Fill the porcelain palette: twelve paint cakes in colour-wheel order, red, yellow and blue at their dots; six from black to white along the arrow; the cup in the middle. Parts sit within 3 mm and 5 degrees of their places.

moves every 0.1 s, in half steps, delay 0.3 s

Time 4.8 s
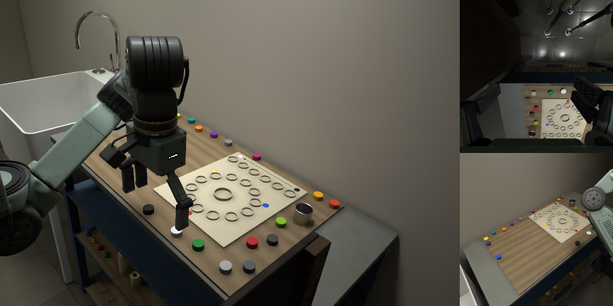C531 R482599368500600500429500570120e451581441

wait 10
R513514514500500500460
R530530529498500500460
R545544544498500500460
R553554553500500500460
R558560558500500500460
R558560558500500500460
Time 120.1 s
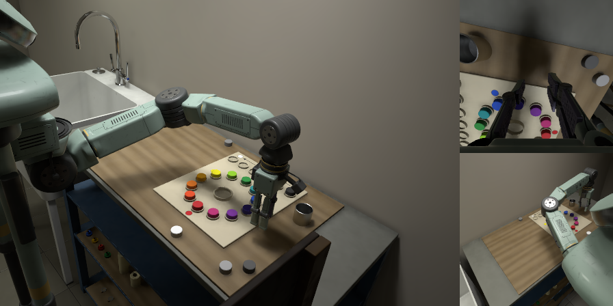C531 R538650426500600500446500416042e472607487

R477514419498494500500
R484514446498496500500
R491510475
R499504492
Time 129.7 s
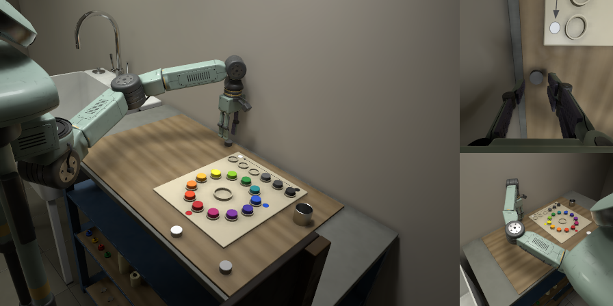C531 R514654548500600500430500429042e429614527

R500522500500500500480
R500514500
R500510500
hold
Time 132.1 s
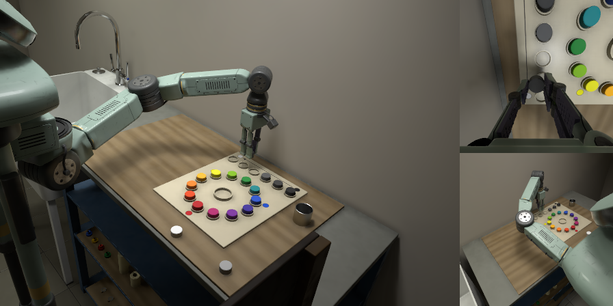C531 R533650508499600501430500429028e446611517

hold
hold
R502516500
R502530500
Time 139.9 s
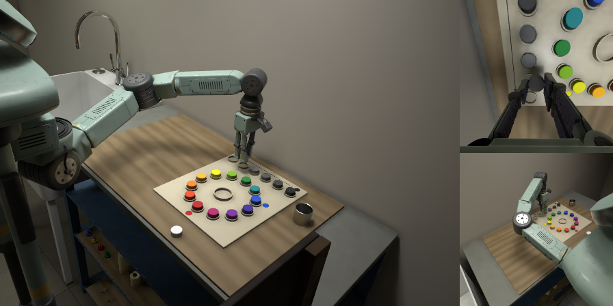C531 R527650506499600499430499429028e440610520

hold
hold
hold
hold
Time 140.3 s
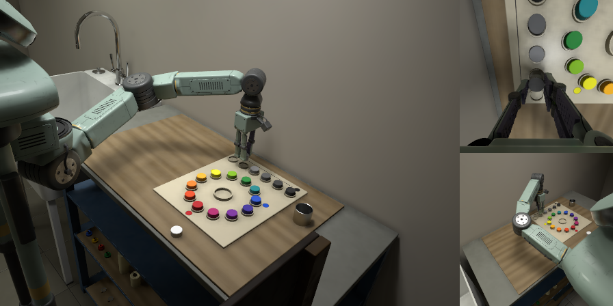C531 R528652510500600500430500429028e440610520

R502498498
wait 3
R500516500
R498530500
R498532502
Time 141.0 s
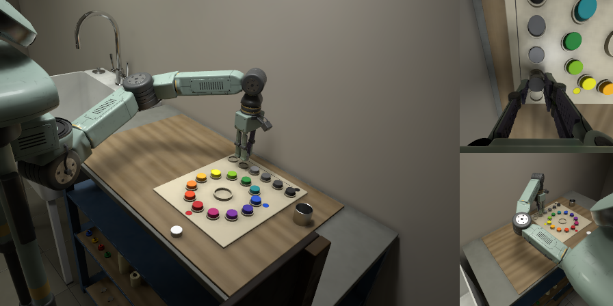C531 R528651509500600500430500429028e440610520

R500524500
R500516500
R500510500
R500506500
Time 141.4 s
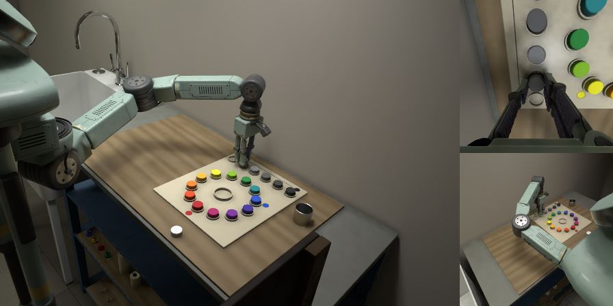C531 R528657510500600500430500429028e440613521

R500502500
hold
hold
R500502500500500500510
hold
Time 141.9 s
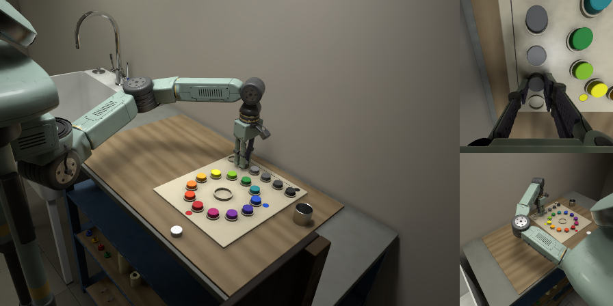C531 R528659509500600500430500429028e440614522

hold
hold
hold
hold
hold
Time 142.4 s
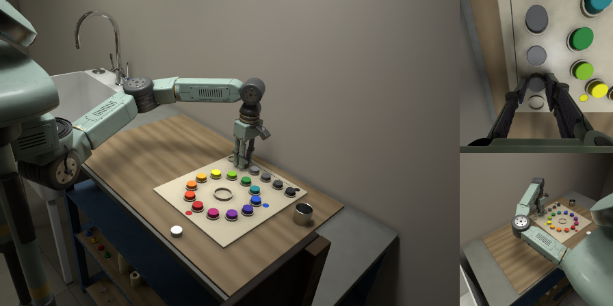C531 R528659509500600500430500429038e440614522

hold
R500474500
R497452494
R481458465
R465474431500500500504
R455488413
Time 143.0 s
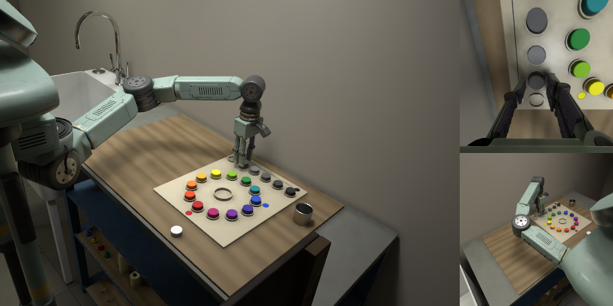C531 R528655509500600500430500429038e440613521

R452496405
R452502407
R452500407
R449500404
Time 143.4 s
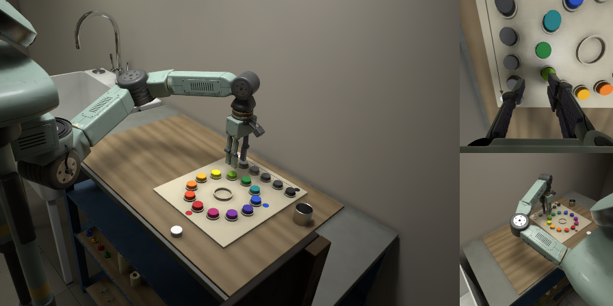C531 R520650494500600501430501429042e436608522

R449500402
R449500404
R451500403
R452500405
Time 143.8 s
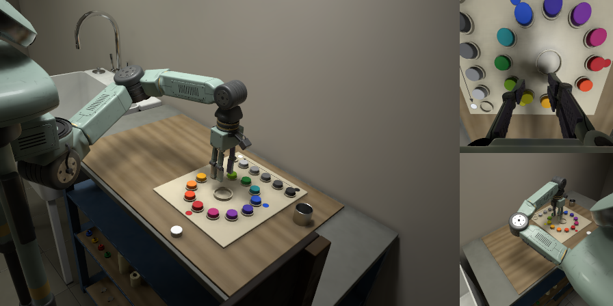C531 R509651474500600501430501429042e434606522

R451500403
R449500404e530488478
R452502405e547510477
R452506405e552512472
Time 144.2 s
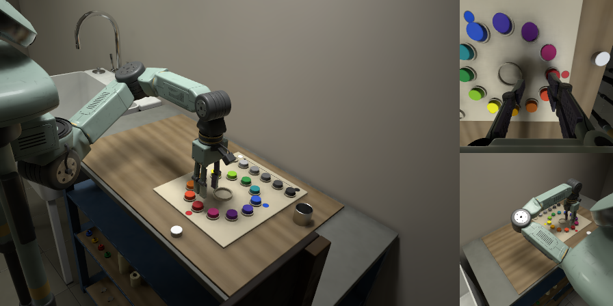C531 R499651453500600501430501429042e436602519

R455512411e547498467
R462514430e537492469
R474514450e533508480
R487508474e522514490
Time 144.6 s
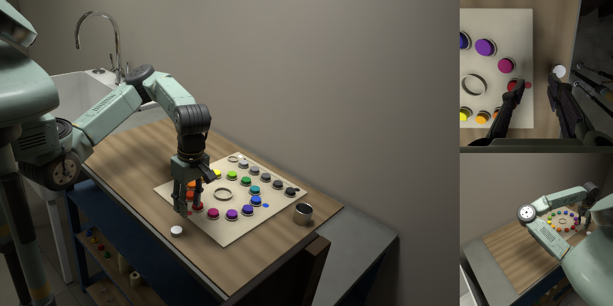C531 R488652433500600501430501429042e445601513

hold
R500500500
hold
hold
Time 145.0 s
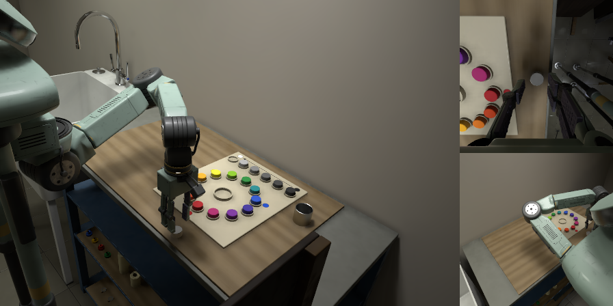C531 R483654424500600500430500429042e452601508

R500500500
R500508500
R500524500
R500532500
R500528500
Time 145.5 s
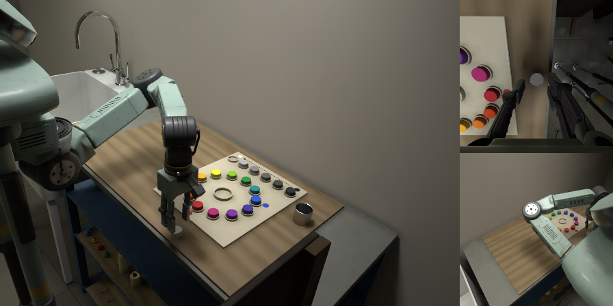C531 R483654424500600500430500429042e452602508

R500518500500500500480
R500512500
hold
hold
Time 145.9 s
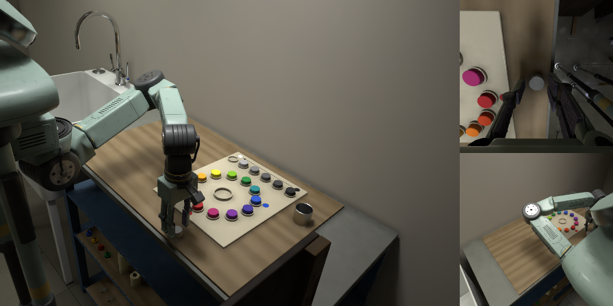C531 R483659424500600500430500429042e453604509

R500500500
hold
hold
R500500500500500500492
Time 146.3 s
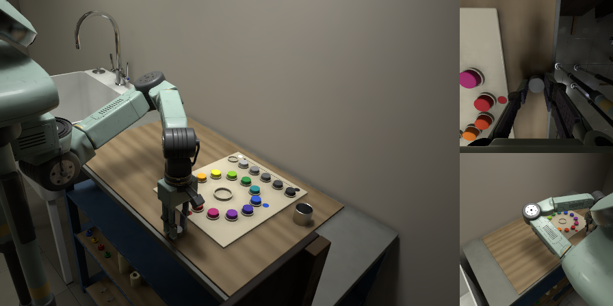C531 R483661424500600500430500429029e453604509

hold
hold
R501476504
R505452513
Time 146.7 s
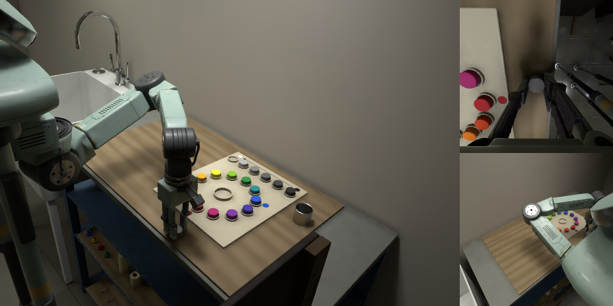C531 R483661424500600500430500429028e453604509

R516442544
R528450574
R536468593
R539488599
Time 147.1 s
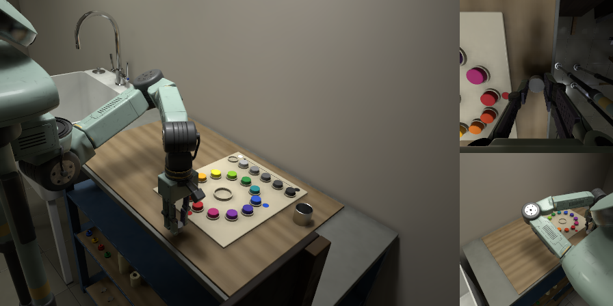C531 R484656425500600500430500429028e452602509

R540496602
R538500603
R537502601
R540502604e457498518
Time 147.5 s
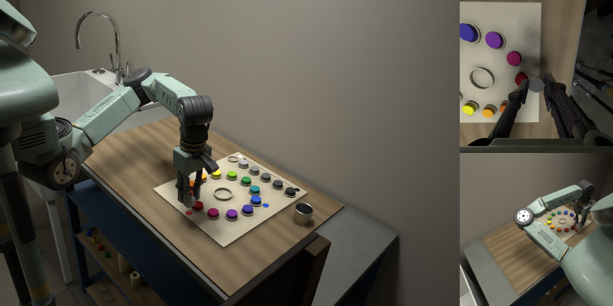C531 R491648443500600499430499429028e442605518

R540502602e462490513
R540500604
R539500600
R540500602
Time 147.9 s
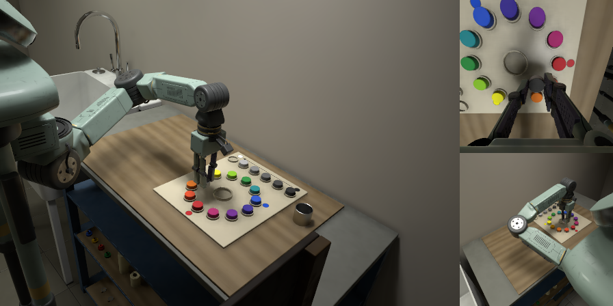C531 R499649466499600499430499429028e432608523

R540502602
R540502604e495486497
R541508600e500478492
R539510597e511496494
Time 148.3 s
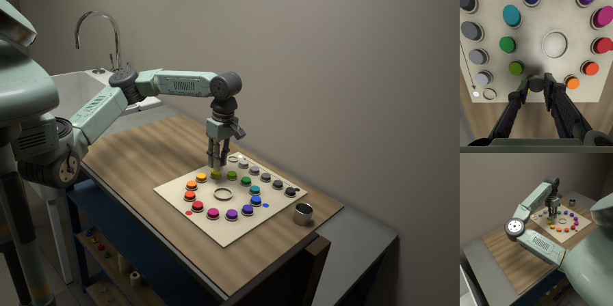C531 R508648488499600499430499429028e428610526

R531514578
R522516553
R513510526
hold
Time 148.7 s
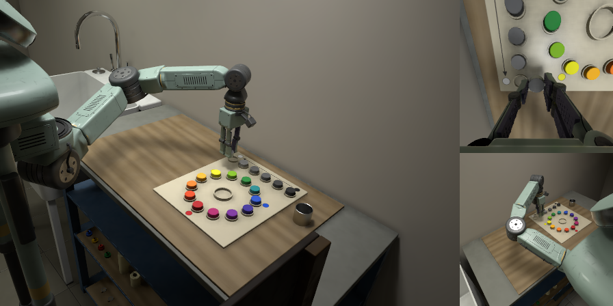C531 R516650511499600499430499429028e429609525

hold
hold
R500516500
R502532498
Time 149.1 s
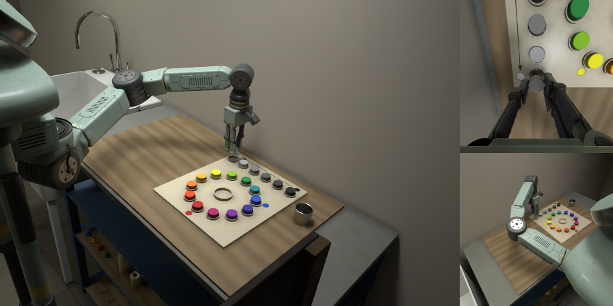C531 R519652518500600500430500429028e431610525

R500532498
R500522498
R500516500
R500512500
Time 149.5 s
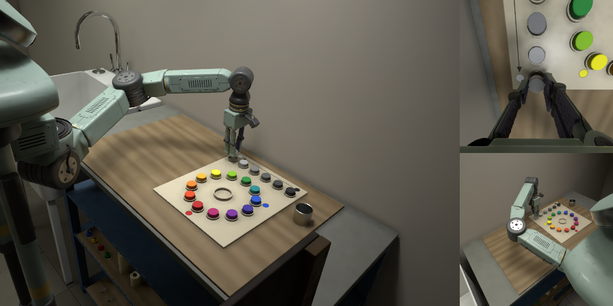C531 R519655518500600500430500429028e431612525

hold
hold
R500504500500500500510
hold
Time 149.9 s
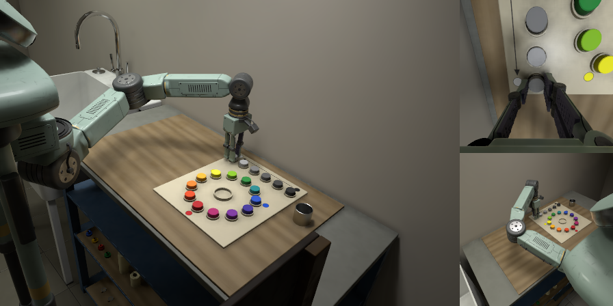C531 R519659518500600500430500429028e430613526

hold
hold
hold
hold
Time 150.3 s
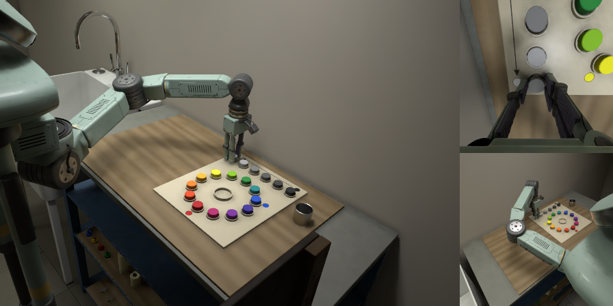C531 R519659518500600500430500429035e430614526

R502474498
R506452491
R524448465
R543460437500500500528
R556476420
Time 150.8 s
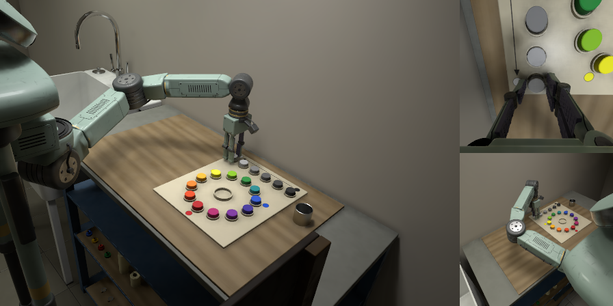C531 R519658518500600500430500429038e431613526

R561492411
R561500411
R561500413
R559500414
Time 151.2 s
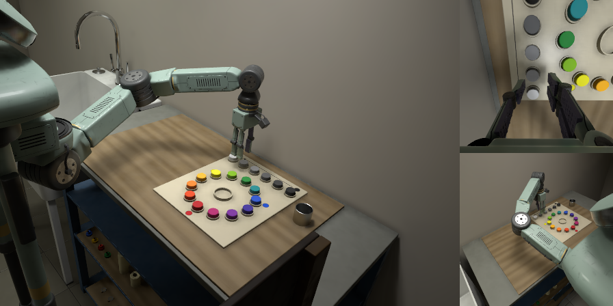C531 R527649506500600500430500429045e440608519

R559502414500500500500
R561500411
R561500411
R559500414
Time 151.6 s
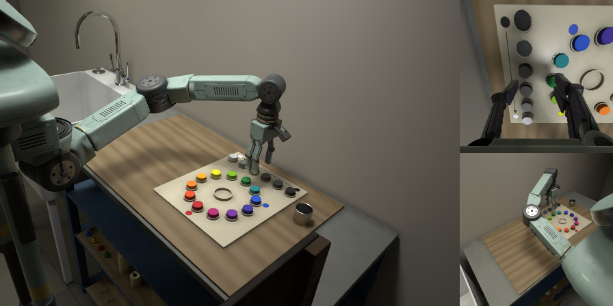C531 R541648487500600500430500429066e455607508

R559502416
R561502413
R559502414
R548500430
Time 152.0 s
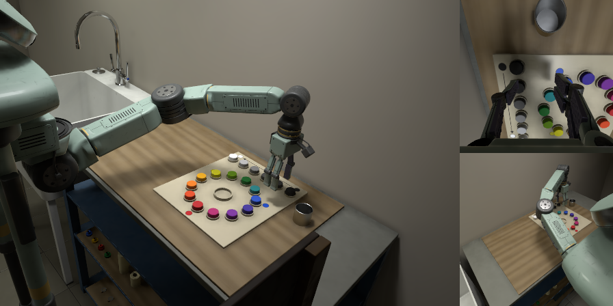C531 R554648468499600500430499429066e470608492

R534500453
R516500479
hold
hold
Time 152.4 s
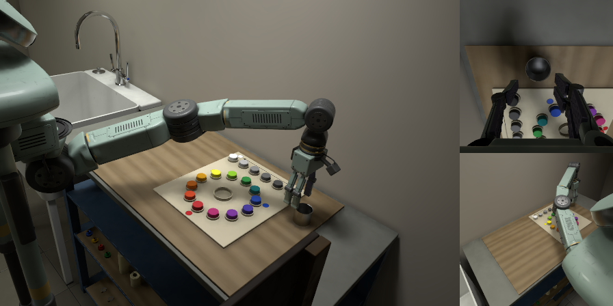C531 R566649450499600500430499429066e481609469

R502498500
hold
R500500500
hold
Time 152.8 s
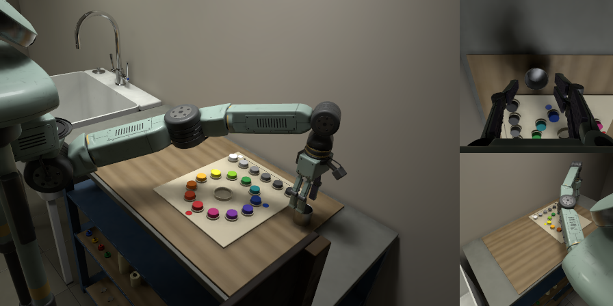C531 R568649447500600500430500429066e482610465

R500504500
R502520498
R502536498
R502538500
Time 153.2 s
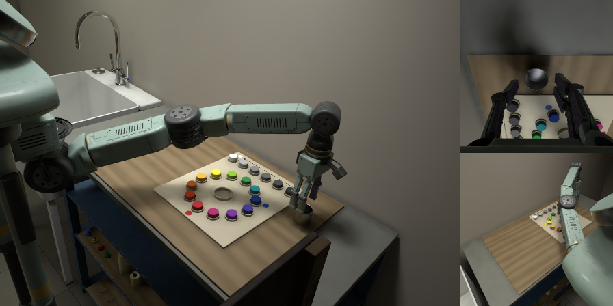C531 R568649447500600500430500429066e482610465

R500530500500500500474
R500518500
R500510500
R500504500
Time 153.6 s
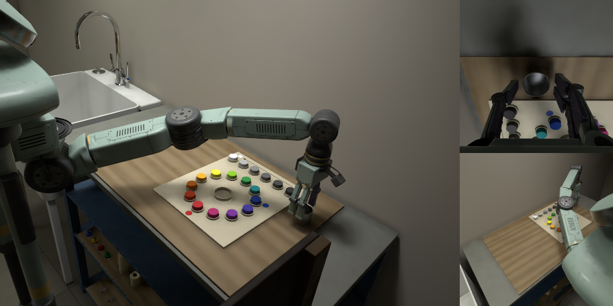C531 R568655447500600500430500429066e482613467

R500502500
hold
hold
hold
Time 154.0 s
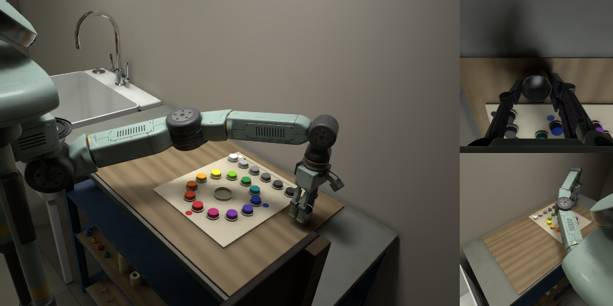C531 R568657446500600500430500429049e482614468

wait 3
R500502502
hold
hold
R496480503
R487456505
R462442513500500500490
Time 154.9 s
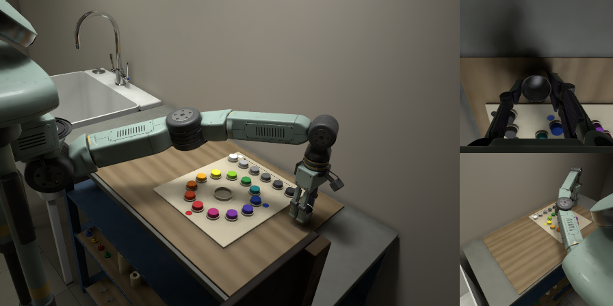C531 R568657447500600500430500429048e482614468

R435446522
R416464530
R405482534
R401492535
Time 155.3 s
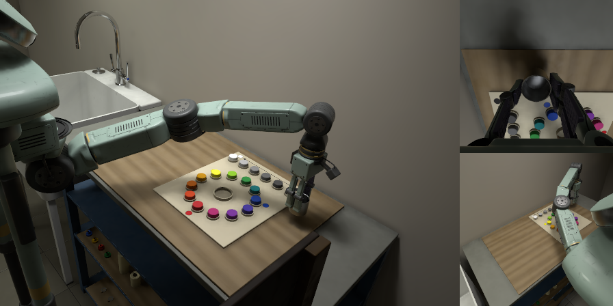C531 R563648449500600501430501429048e480609472

R398496533
R402500533
R401502535
R401506535
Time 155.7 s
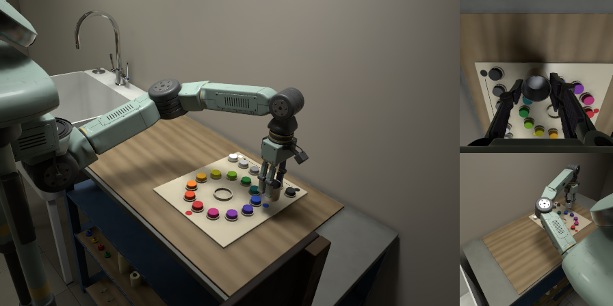C531 R543645456501600501430501429048e466604495

R408510532
R425514524498500502500
R448514516
R473508509
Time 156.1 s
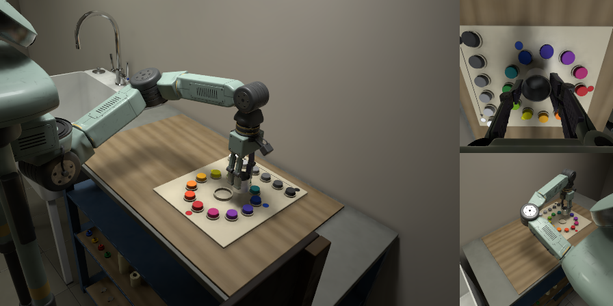C531 R521646463501600501430501429048e449603511

hold
hold
hold
R500516498
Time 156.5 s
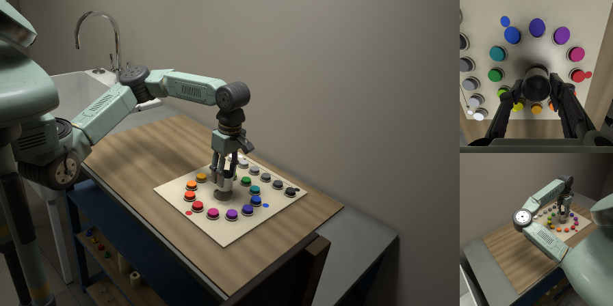C531 R512648467500600500430500429048e439604518

R500532498e503522507
R500532500
R500524500
R500516498
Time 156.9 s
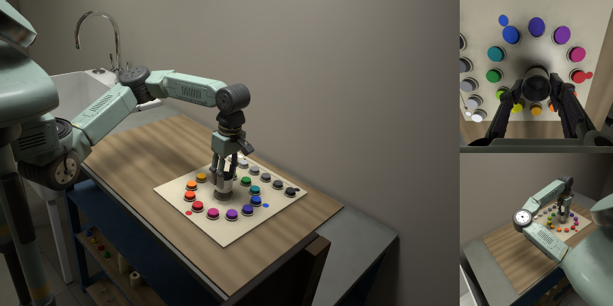C531 R512650466500600500430500429048e440605518

R500510500
hold
hold
R500500500
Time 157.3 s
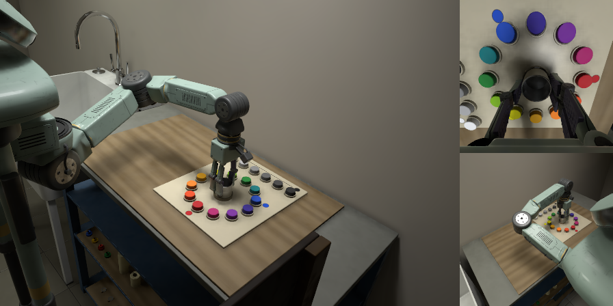C531 R512655466500600500430500429048e440608519

hold
R500500500500500500515
hold
hold
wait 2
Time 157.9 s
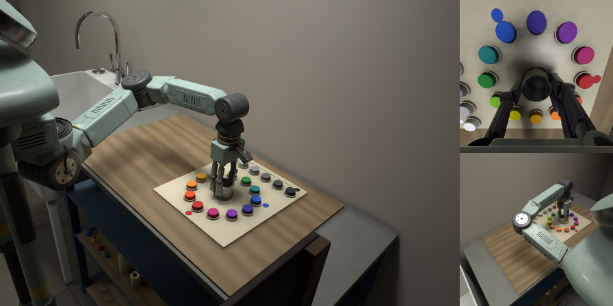C531 R512656466500600500430500429050e440608520

hold
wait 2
R500476500
R500448500500500500510
R496420499
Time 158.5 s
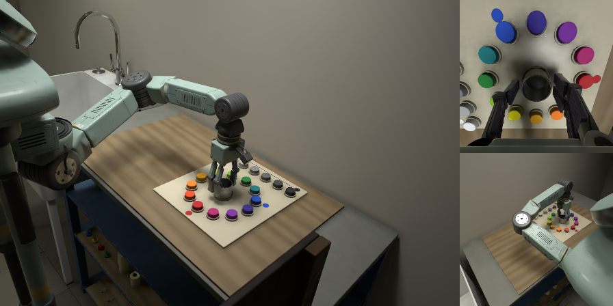C531 R512655466500600500430500429063e440608520

R487408496500500500521
R468408492
R449420491500500500517
R448440492
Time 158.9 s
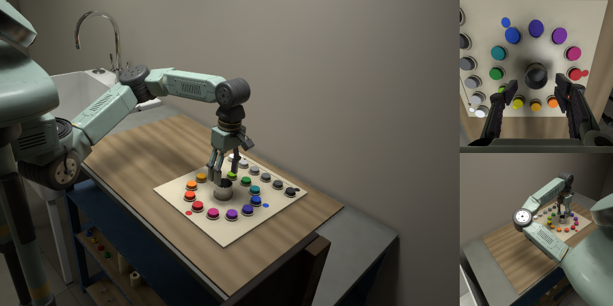C531 R511643466500600500430500429073e440604518

R460466493
R477486496
hold
hold
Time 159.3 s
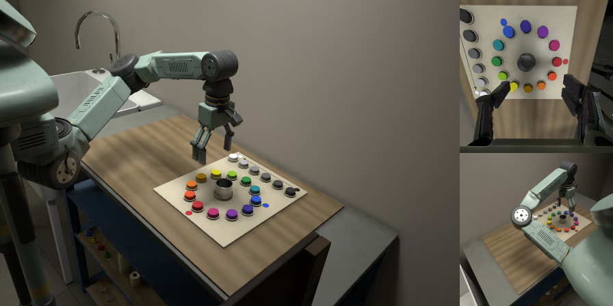C531 R501627464501600500430500429094e434595517

R502500500
hold
hold
hold
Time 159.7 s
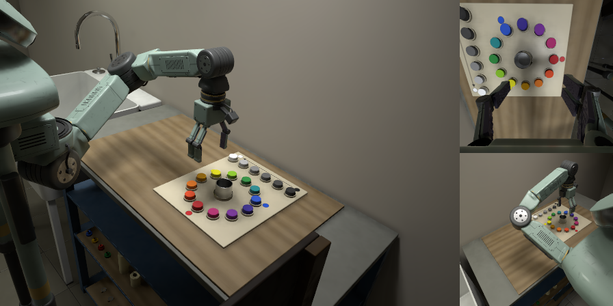C531 R500626464500600500430500429094e432594517

hold
hold
hold
hold
